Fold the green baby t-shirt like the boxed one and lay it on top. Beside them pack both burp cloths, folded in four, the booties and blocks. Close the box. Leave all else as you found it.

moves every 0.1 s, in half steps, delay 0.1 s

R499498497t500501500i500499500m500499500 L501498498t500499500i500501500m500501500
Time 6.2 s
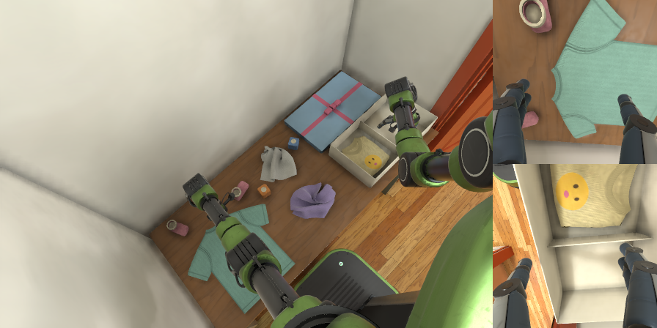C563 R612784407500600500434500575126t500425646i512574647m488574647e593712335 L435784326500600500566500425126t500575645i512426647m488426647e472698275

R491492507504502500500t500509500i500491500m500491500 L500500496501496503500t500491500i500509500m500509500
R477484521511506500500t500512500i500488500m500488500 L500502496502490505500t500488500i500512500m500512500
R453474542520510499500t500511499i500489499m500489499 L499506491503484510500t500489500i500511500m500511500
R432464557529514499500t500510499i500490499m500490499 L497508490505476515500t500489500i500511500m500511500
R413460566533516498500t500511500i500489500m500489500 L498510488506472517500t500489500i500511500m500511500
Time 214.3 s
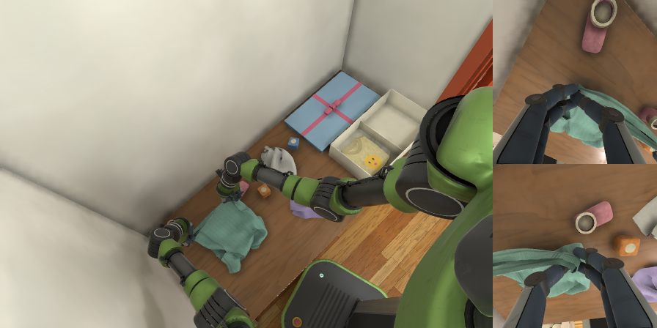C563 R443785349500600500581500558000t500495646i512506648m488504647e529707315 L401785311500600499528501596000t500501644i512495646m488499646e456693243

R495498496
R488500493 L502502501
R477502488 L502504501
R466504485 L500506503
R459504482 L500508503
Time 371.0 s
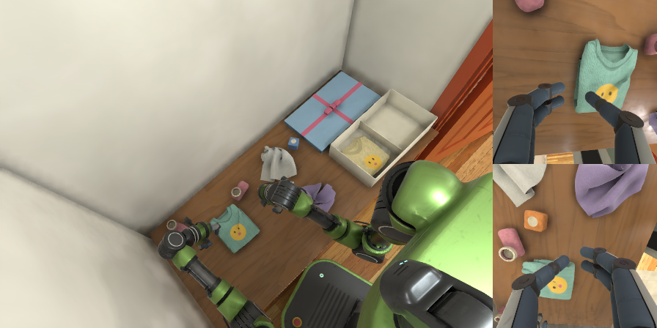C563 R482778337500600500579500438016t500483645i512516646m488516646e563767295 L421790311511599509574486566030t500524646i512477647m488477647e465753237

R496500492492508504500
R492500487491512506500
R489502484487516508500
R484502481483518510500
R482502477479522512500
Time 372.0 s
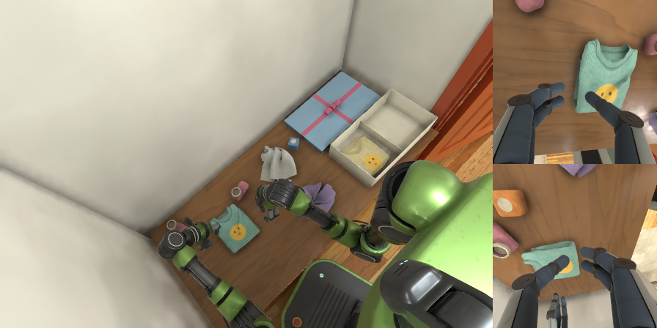C563 R475779329483596476559490420016t500483645i512516646m488516646e562767295 L421790311511599509574486566030t500524646i512477647m488477647e465753237

R460490473460544517500
R458486473457548518500
R454482478454550518500
R452478481450554517500
R450476487448558516500
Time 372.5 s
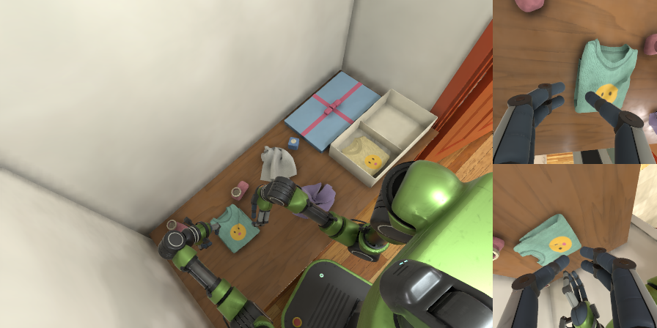C563 R465776323460581458532469410016t500483645i512516646m488516646e560767296 L421790311511599509574486566030t500524646i512477647m488477647e465753237

R449474494446560515500
R449470502445562516500
R450470507442566514500
R451470516440568513500
R452472524440570510500
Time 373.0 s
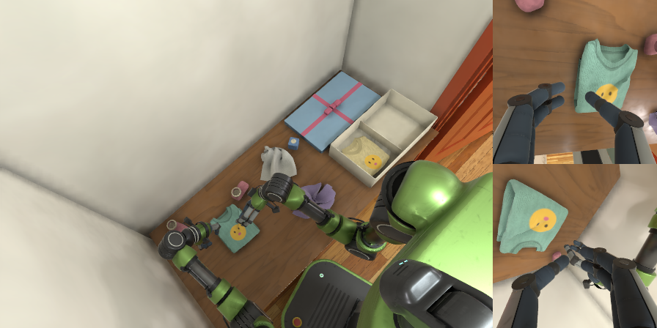C563 R453770323431556455498436424016t500483645i512516646m488516646e558767297 L421790311511599509574486566030t500524646i512477647m488477647e465753237

R458476533438572509500
R462480541438572506500
R467484548436574505500
R473488552436574502500
R481496556434576501500
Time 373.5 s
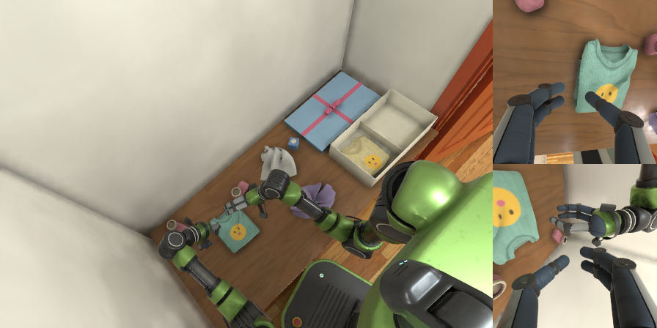C563 R443765332409535478472409469016t500483645i512516646m488516646e556767299 L421790311511599509574486566030t500524646i512477647m488477647e465753237

R487504558434576498500
R493512560434576495500
R500518557435576494500
R509524554434576491500
R516530549437574488500
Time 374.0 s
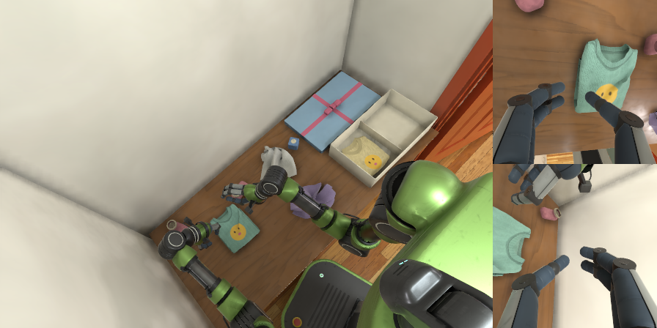C563 R441767345408535514470410533016t500483645i512516646m488516646e554767301 L421790311511599509574486566030t500524646i512477647m488477647e465753237

R522534544438572486500
R527538538438570486500
R527538530439568484500
R528534523439566484500
R528532516440564483500
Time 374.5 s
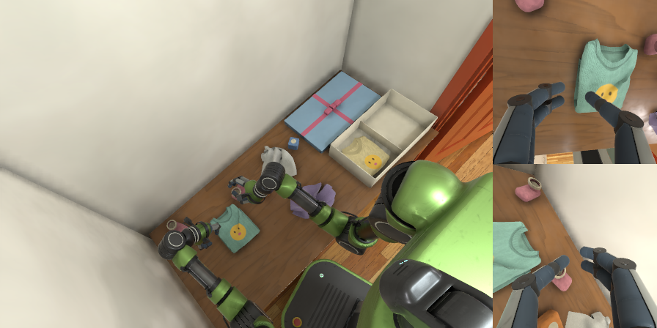C563 R446775354426557537493439579016t500483645i512516646m488516646e552767302 L421790311511599509574486566030t500524646i512477647m488477647e465753237

R530530507440560483500
R529526502443558482500
R529524494444554481500
R528520489447550480500
R526518485450546480500
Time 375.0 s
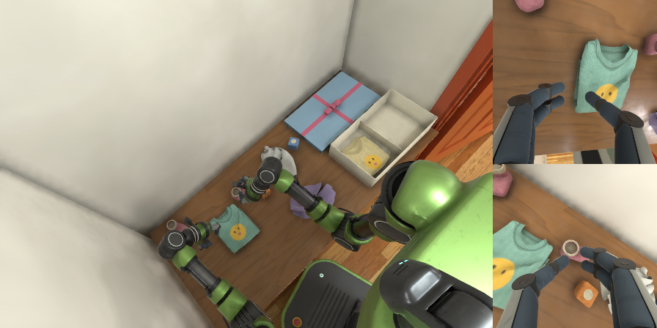C563 R452782356452581534527476593016t500483645i512516646m488516646e549766305 L421790311511599509574486566030t500524646i512477647m488477647e465753237

R526514482453544480500
R524510478456540479500
R522506477460538480500
R521504476462534481500
R520502477466530482500
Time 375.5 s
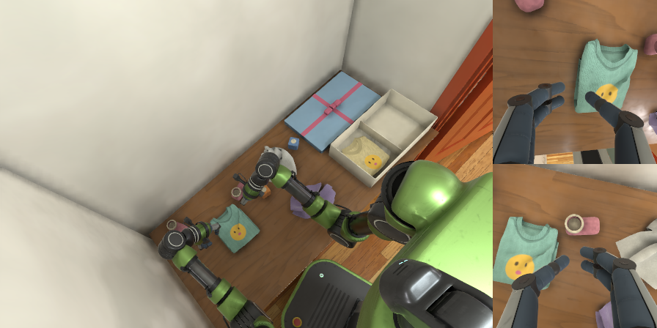C563 R458785351473595516553501585016t500483645i512516646m488516646e546765308 L421790311511599509574486566030t500524646i512477647m488477647e465753237

R517498478469526484500
R514496481472524487500
R512496481475520486500
R510496483478518489500
R508496486483514490500
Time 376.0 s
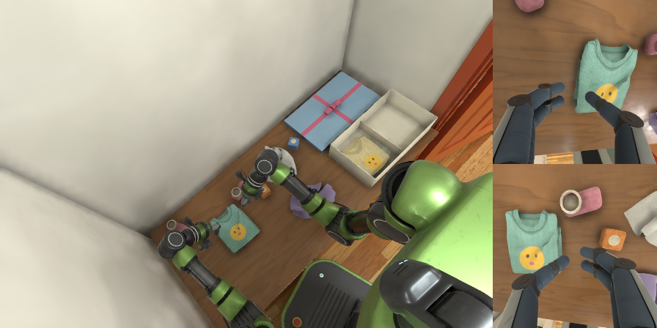C563 R461785347486599498569511572016t500483645i512516646m488516646e544765310 L421790311511599509574486566030t500524646i512477647m488477647e465753237

R508496489488510493500
R506496492491508496500
hold
hold
hold
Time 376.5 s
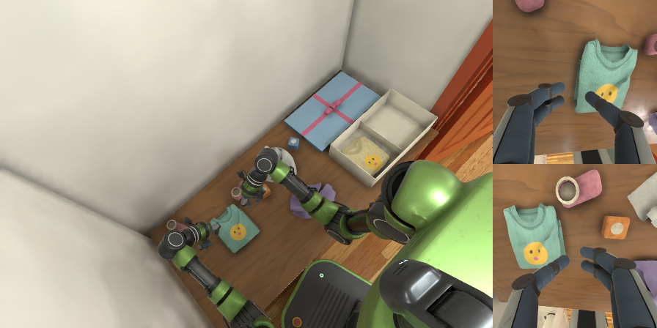C563 R463785345489599491574514566016t500483645i512516646m488516646e544764311 L421790311511599509574486566030t500524646i512477647m488477647e465753237

R490504493t500498500i500502500m500502500 L504502501
R478510486t500493500i500507500m500507500 L508504503
R464520478499500502500 L511510508503500500500
R458530473 L513516510
R458540473498500503500 L514524511504500498500
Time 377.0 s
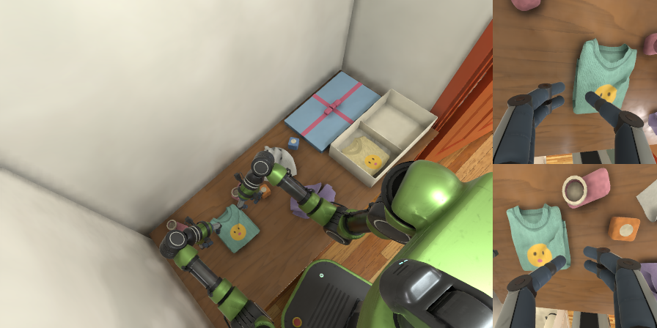C563 R458787342489599490574515566027t500477645i512522646m488522646e542764310 L422791312511599510574485566030t500524646i512477647m488477647e465754237

R461548476498500503500 L513530510502500497500
R470552480498500503500 L511536508
R479550484 L508536506
R490544490 L505534504
R496534492 L503526500
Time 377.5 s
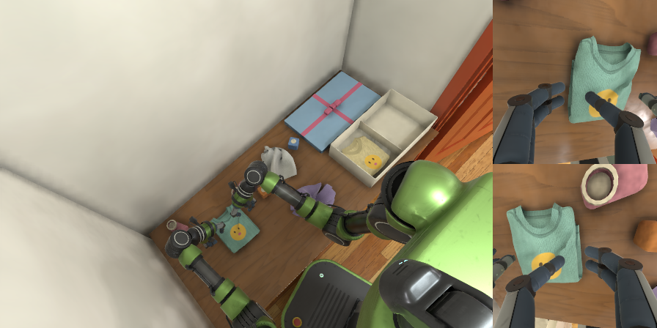C563 R451797338488599489574517565030t500476645i512523647m488523646e541764309 L424798314512599511574483566030t500524646i512477647m488477647e466754237

L503516500
R501508496
hold
hold
hold
hold
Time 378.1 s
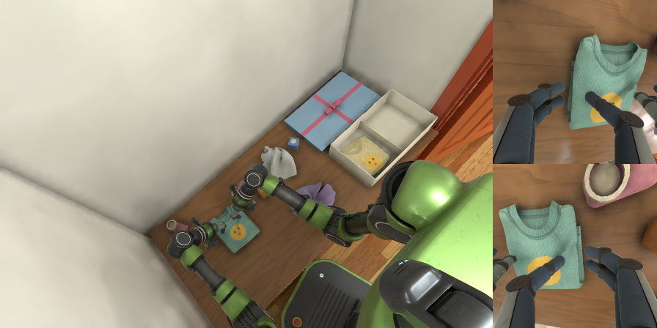C563 R451801337488599489574517565030t500476645i512523647m488523646e542764309 L425801314512599511574483566030t500524646i512477647m488477647e467754236

R503504500499500502500 L501504498501500498500
R503508500498500503500 L500508497504500498500
R501512498 L500512497
R500512500498500503500 L501512498504500498500
R500512500498500503500 L501514498502500497500
R501512498498500503500 L501514498502500497500
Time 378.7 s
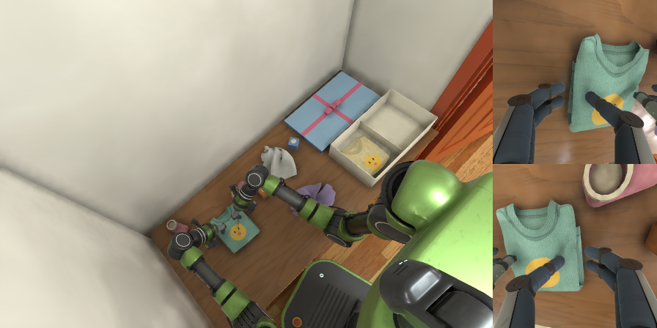C563 R451803337486598487573519565030t500476645i512523647m488523646e543764308 L424803314514598513573481565030t500524646i512477647m488477647e467755236

R501514498498500503500 L501512498502500497500
R501514498498500503500 L501512498502500497500
R501514498498500503500 L501512498502500497500
R501512498496500505500 L500512497504500498500
R501512498 L500514497504500498500
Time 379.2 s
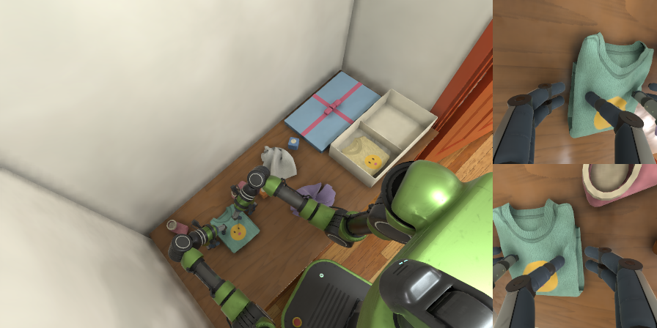C563 R451806337484598485573522565030t500476645i512523647m488523646e544765308 L425806314516598515573478565030t500524646i512477647m488477647e466754236

hold
R501504498 L501504498501500498500
hold
hold
hold
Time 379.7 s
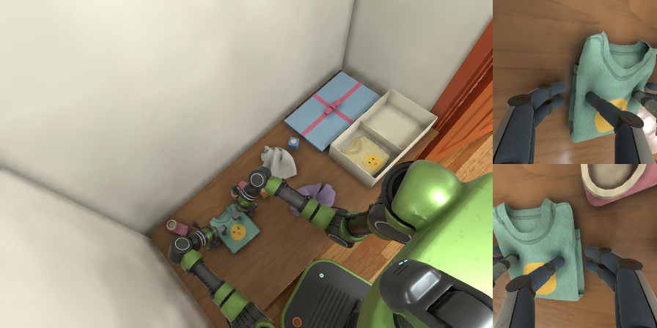C563 R450808337482597484573524565030t500476645i512523647m488523646e544765308 L424808314518597516573476565030t500524646i512477647m488477647e466754235

hold
R501500498 L502500501
R501502498 L502502501
R501506498 L503506500
R500508497 L503506500
R500508497 L503506500
R500508497 L503506500
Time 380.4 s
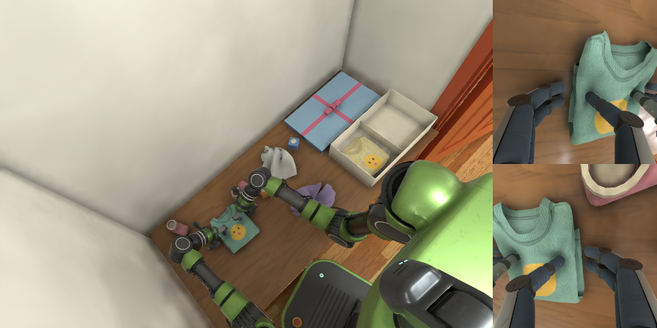C563 R450809337482597484573524565030t500476645i512523647m488523646e544765308 L425809314518597516573476565030t500524645i512477647m488477647e466754236

R500506497 L503506500
R500506497
R500506497
L501504498
Rt500499501
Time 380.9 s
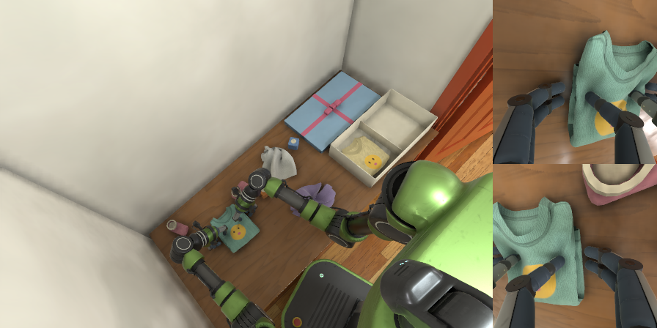C563 R450810337482597484573524565029t500476645i512523646m488522646e544765308 L425810315517597516573476565030t500524645i512477647m488477647e466754236

Rm500501501
Ri500501501
hold
Li500499500m500499500
Rm500502501
Ri500501501
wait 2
Li500498501m500498501
hold
Rm500502501
Rt500500499
hold
Ri500502501
hold
Rm500503501 Lm500498501
hold
Li500498501
Rt500503501i500496501m500496501 L503504500t500495500i500504500m500504500
R498506496i500495500m500496500 L504504501i500505500m500505500
R495504494t500504500i500495500m500495500 L506504505t500495500i500505500m500505500
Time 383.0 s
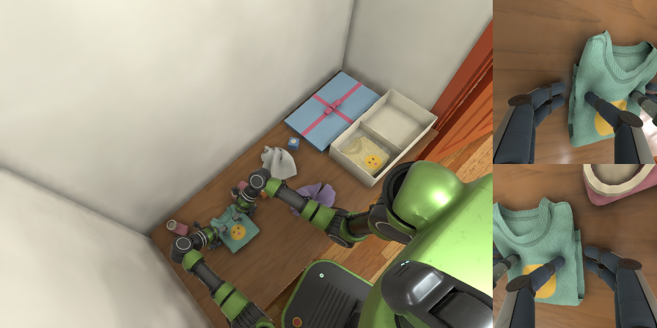C563 R450810337482597485573523565027t500477645i512521647m488521647e544765308 L425810315517597516573476565026t500522645i512479647m488479647e466754236

R493504492t500505500i500495500m500495500 L508502506t500495500i500505500m500505500
R493502492t500505500i500495500m500495500 L509502504t500495500i500505500m500505500
R493502492t500505500i500495500m500495500 L509502504t500495500i500505500m500505500
R495502494t500505500i500495500m500495500 L508502503t500495500i500505500m500505500
R496502495t500505500i500495500m500495500 L505504504t500495500i500505500m500505500
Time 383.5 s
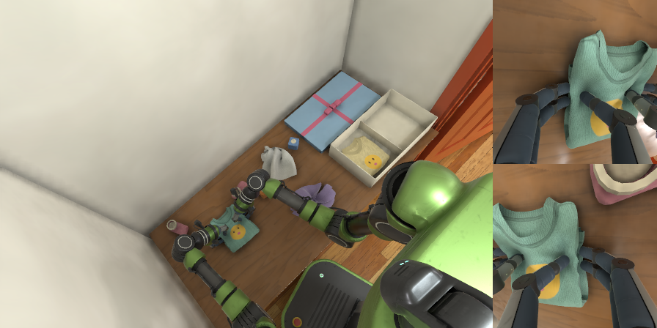C563 R448810336482597484573524565012t500485645i512514647m488514647e543765308 L426810316518597516573476564011t500515645i512487647m488487647e466754236

R498504496t500505500i500495500m500495500 Lt500495500i500505500m500505500
Rt500505500i500494500m500494500 Lt500497500i500506500m500506500
Rt500500499i500494500m500494500 L503506500t500501500i500506500m500506500
R501506498i500493499m500493499 Li500507499m500507499
Rt500499500i500493499m500492499 Li500508499m500508499
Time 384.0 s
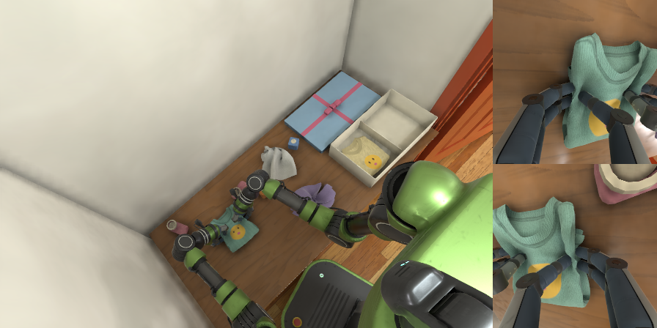C563 R448810335482597484572524565005t500486645i512508648m488509648e543765308 L427810316518597516573476564006t500514646i512491648m488491648e466754236

R501506498t500499500i500493499m500492499 Lt500499500i500508499m500508499
Rt500501500i500497499m500496499 Lt500495499i500505498m500505498
Rt500512495i500490495m500490494 Lt500485494i500511494m500511494
Rt500521491i500484492m500484491 Lt500477489i500517490m500518490
Rt500524488i500482490m500481489 Lt500475487i500519489m500519489
Li500518490
hold
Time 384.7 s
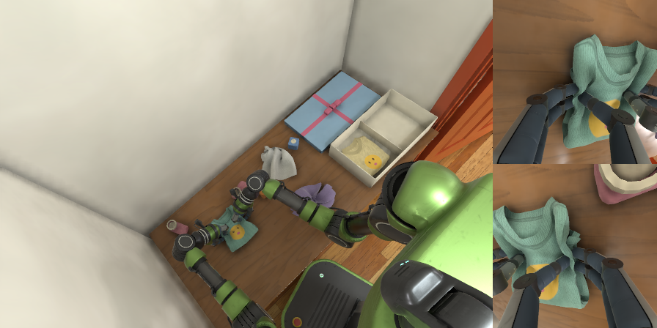C563 R448810335482597484573524565001t500486644i512504647m488505647e543765308 L427810317518597516573476564000t500512644i512497646m488496647e466754236

Lt500478489
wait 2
R501492498 L502494497
R503478500 L502478497
R503466500 L502466497i500517491
R503456500t500522490 L500458497m500518491
R503454500 L500454497
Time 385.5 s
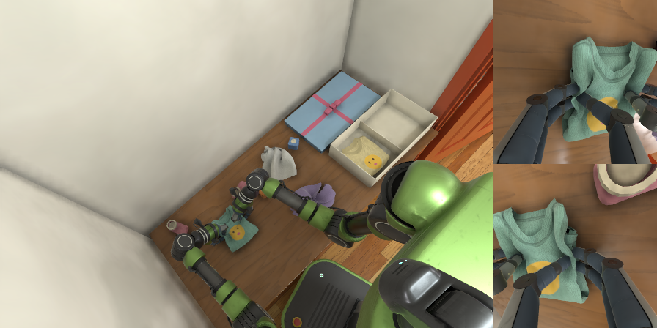C563 R448807335482597484573524565001t500487644i512504647m488504647e543765308 L427807316518597516573476565000t500511644i512497646m488496646e467755236

R502454501 L500454497
R502468501 L501466498
R500482500 L501482498
hold
hold
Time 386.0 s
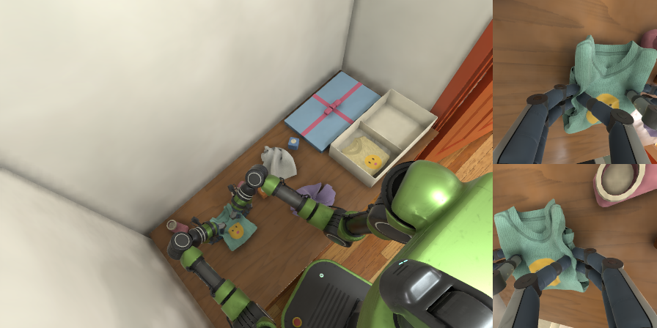C563 R448800336482597484573524565000t500487644i512504647m488504647e542764308 L427800316517597516573476565000t500511644i512497646m488497646e467755236

L501498498
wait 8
R503496500 L501498498
R503490500e498492503 L501490498e496490502
R501476498e498478503 L501476498e496478502
R501462498e498462503 L501460498e496460502
R501446498e496450502 L501446498e498450503
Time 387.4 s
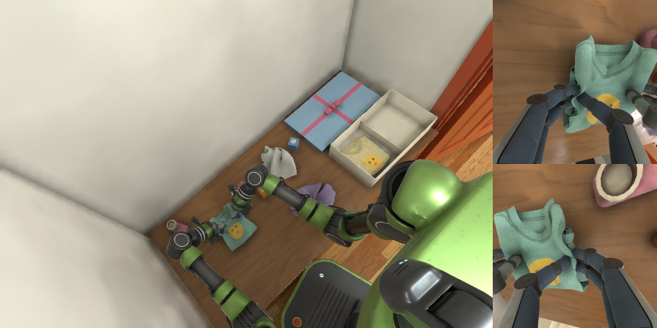C563 R448799336482597484573524565000t500487644i512504647m488504647e542763309 L426798316518597516573476565000t500511644i512497646m488497646e467753236

R501434498e496446502 L501436498e496444502
R501434498e495446504 L501434498e496444502
R501440498e496446502 L501438498e496446502
R501448498e498448503 L501448498e498446503
R501450498e499448502 L501450498e498446503
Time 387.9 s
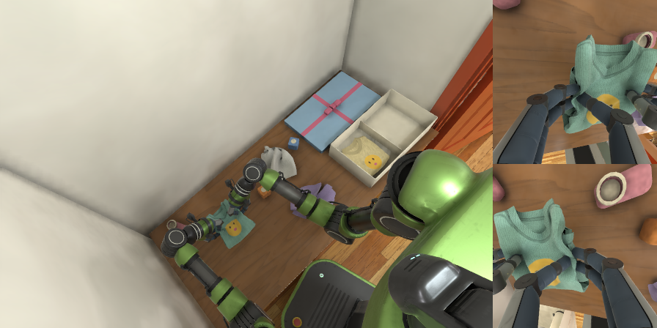C563 R448786336482597484573524565000t500487644i512504647m488504647e542752309 L426786316518597516573476565000t500511644i512497646m488497646e466743236

R501450498e499448502 L501450498e498446503
R502448497e499448502 L501448498e498446503
R502446497e498448503 L501446498e498446503
R501448498e498448503 L501448498e498446503
R503446500e498448503 L501446498e498446503
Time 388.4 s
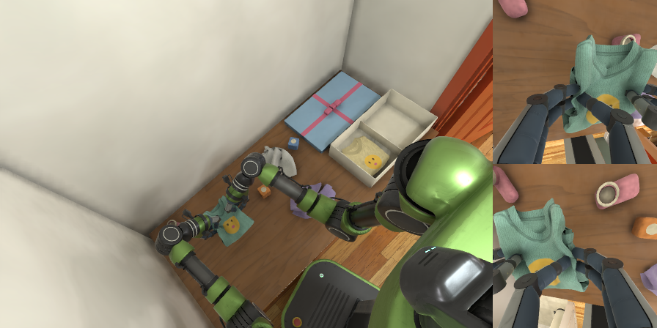C563 R448775335482597484573524565000t500487644i512504647m488504647e542741309 L426775316518597516573476565000t500511644i512497646m488497646e466731236

R503448500e498448503 L501448498e499446502
R501448498e498448503 L501448498e499446502
R501456498e499448502 L504456498e499446502
R501468498e499456502 L504468498e499456502
hold
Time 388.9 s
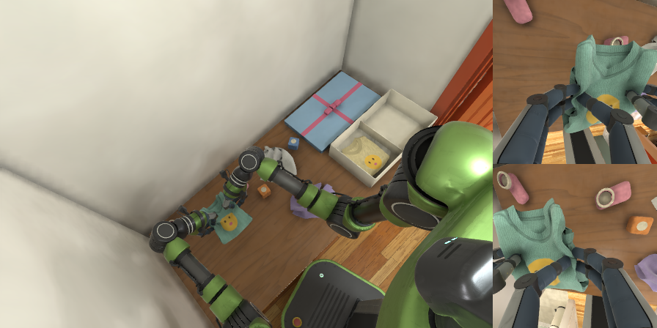C563 R448764336482597484573524565000t500487644i512504647m488504647e542730309 L426764316518597516573476565000t500511644i512497646m488497646e466720236

L501494498
hold
hold
hold
hold
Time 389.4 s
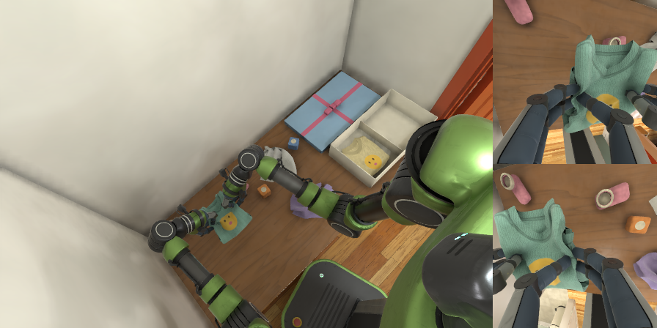C563 R448763336482597484573524565000t500487644i512504647m488504647e542727308 L426762316518597516573476565000t500511644i512497646m488497646e467717236

hold
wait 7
B499496498
B498488495
B497479492
B496470488
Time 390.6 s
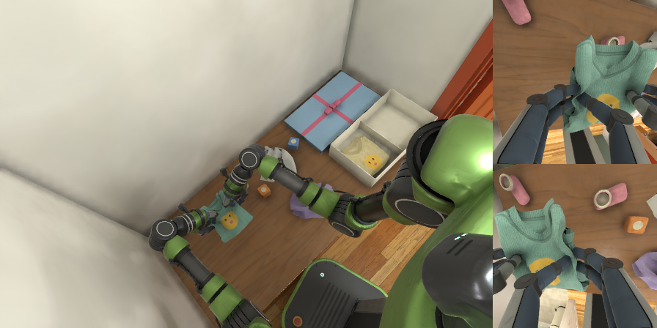C563 R450762337483597485573523564000t500487644i512504647m488504647e544727310 L428762318518597516573476564000t500511644i512497646m488497646e468717238

B494461485
B493453482
B492448479
B491443477
Rm500482490 B490439475
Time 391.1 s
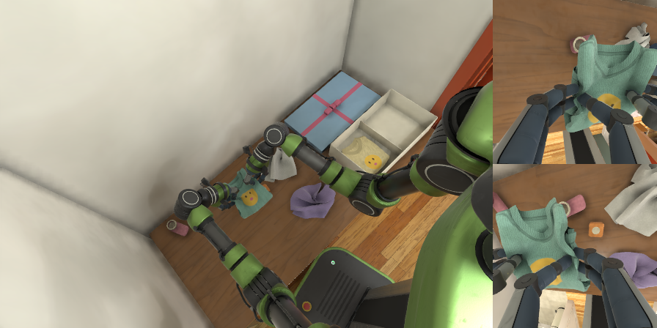C563 R471762360481597485577524560000t500487644i512504647m488504647e563727326 L448762342519597515577476560000t500511644i512497646m488497646e483717259

B490436474
B490435474
B490434474
B489435474
B490438475
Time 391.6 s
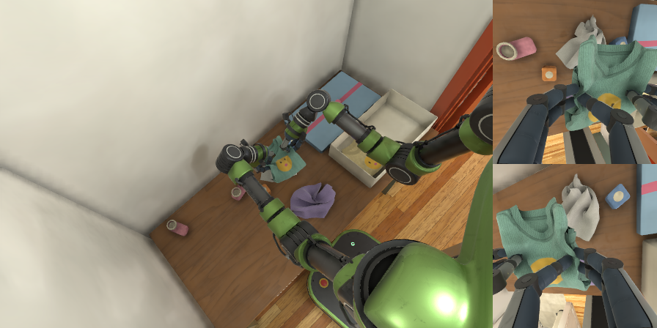C563 R507762391480597487582524552000t500488644i512504647m488504647e596727350 L483762376520597513582476552000t500511644i512497646m488497646e509717290

B491442477
B492447478
R498498495500500500500 B492454481
B494461484
R498498495 B495468487
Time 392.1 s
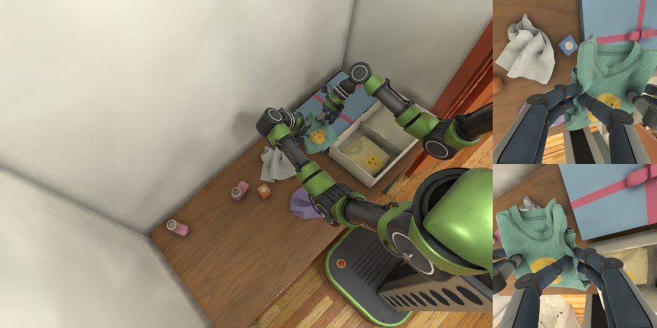C563 R542762417479597489586524545000t500488644i512504647m488504646e626727367 L516762403521597511586477545000t500511644i512497646m488497646e535717316

B497476491
B498486495
hold
hold
B500500500
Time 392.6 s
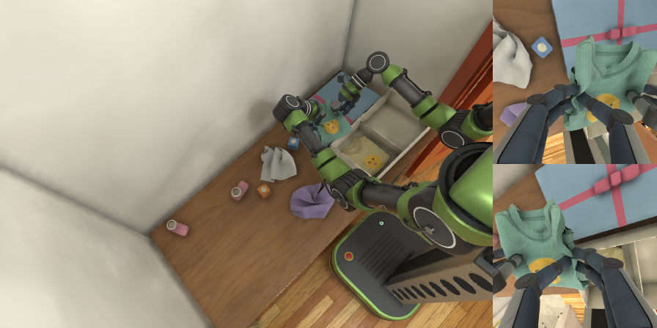C563 R555763425478597489587524542000t500488644i512504647m488504646e637727373 L529762413521597510588477542000t500511644i512497646m488497646e545717324

hold
hold
hold
hold
hold
